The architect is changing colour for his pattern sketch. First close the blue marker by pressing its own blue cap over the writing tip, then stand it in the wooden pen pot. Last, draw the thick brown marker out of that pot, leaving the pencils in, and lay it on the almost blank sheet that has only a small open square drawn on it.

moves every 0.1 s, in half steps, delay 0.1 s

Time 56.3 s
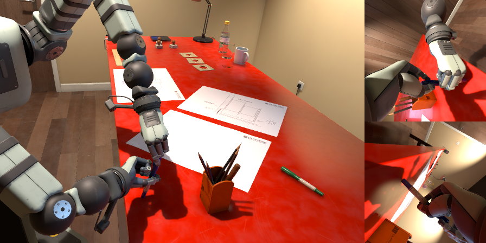C530 R489610377585540534465497594000t513535603i514543604m505537556r491534551e410550339 L488597376522598499471507595002t513471604i514450605m506462552r492464547e441500439

Rm500500498r500501498
Rm500500498r500501498
Rm500500498 L499498501
Rm500501498r500501499
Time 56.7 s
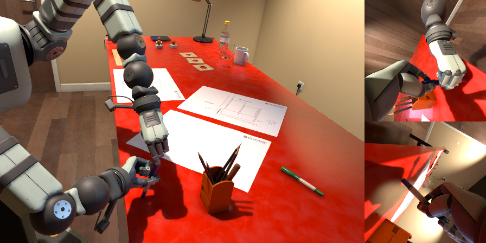C530 R489610377585540534465497594000t513535603i514543604m505537554r491535548e410550339 L488597376522598499471507595002t515470604i514449605m506462552r492463546e441500439

Rr500501499 Lt500490497i501511496
Rt500498502i500502502m500499509r500499507
Rt500500502i500500502
Rt500492501i499508501r500499507
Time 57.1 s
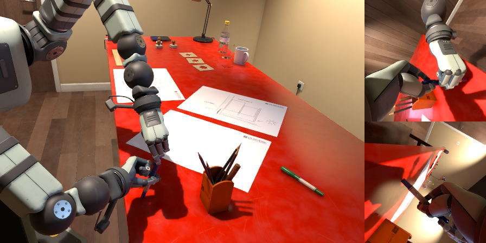C530 R489610377585540534465497593000t513533604i514545606m505536560r492534553e410550339 L488597376522598499471507595002t515471604i513450605m506462552r492463546e441500439

Rt500489500i499511499
Rt500485499i499516498
Rt500491500i499511499
Ri500505500
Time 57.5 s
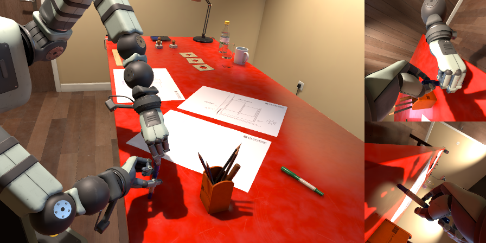C530 R489610377585540534465497593015t513520604i513558605m505536562r491534556e410550339 L488597376522598499471507595002t515471604i513450605m506462552r492463546e441500439

Ri500500501
R492498500 L493498499501500496500t499489496
R483498497 L487498499501500490500
R477498495 L477498497503500483500
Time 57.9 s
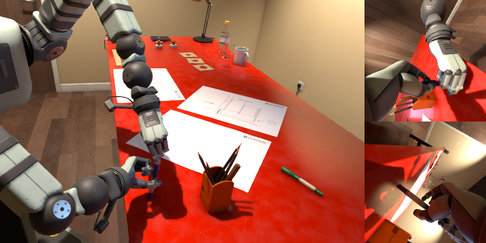C530 R488611377585540534465497593016t513520605i513559606m505536562r491534556e410548338 L487597376525597500471508596002t514471604i513450605m506462552r492463546e440499438

R474498495 L470498496504500479500
R473496493 L469498495505500477500
R473498493 L470500493505500477500
R476498496e493492482 L476500496504500479500
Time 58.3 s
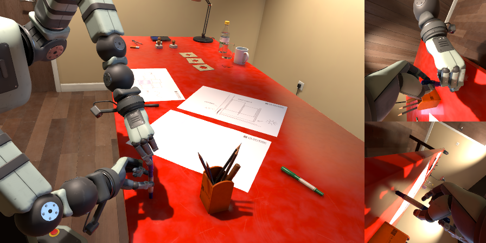C530 R483610375586540533465497594016t513520605i513559606m505536562r491534556e409544338 L482597375541591503473509596002t513471604i513450605m506462552r492463546e432496431

R477498497 L482498496501500484500
R483498497 L487500499501500490500
hold
hold
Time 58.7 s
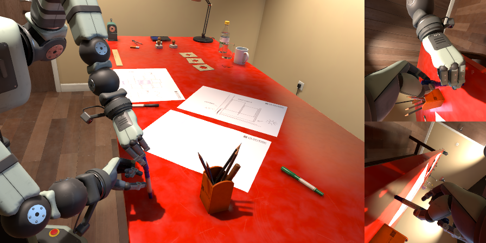C530 R480610374585540534465497594016t513520605i513559606m505536562r491534556e408542336 L479597374548588504474510596002t513471604i513450605m506462552r492463546e428496427

hold
hold
hold
R497500503
hold
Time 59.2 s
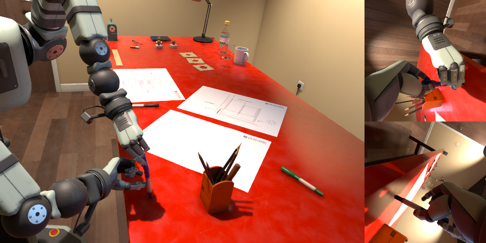C530 R480611375585540534465497594016t513520605i513559606m505536562r491534556e408542336 L479597375548588504474510596002t513471604i513450605m506462552r492463546e428496427

R499500501501500499500
hold
hold
R503500503
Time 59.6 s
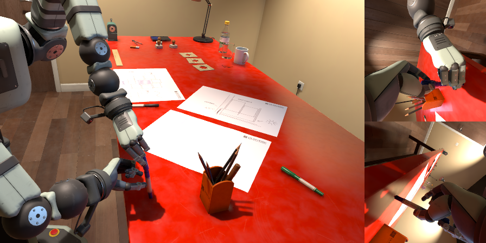C530 R480611375586539534465496593016t513520605i513559606m505536562r491534556e408543335 L480597375548588504474510596002t513471604i513450605m506462552r492463546e428496427

R509502503
R510504504
R507504504
R504502501
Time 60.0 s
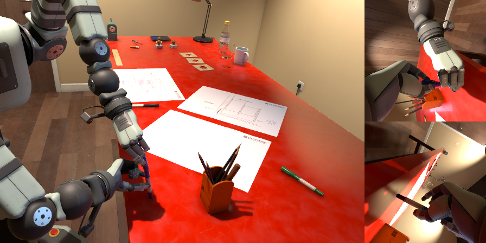C530 R482612375586539534465496593016t513520605i513559606m505536562r491534556e409545336 L480597375548588504474510596002t513471604i513450605m506462552r492463546e428496427

hold
hold
Rt500502500i500498500
Rt500505500i500494500
Rt500505500
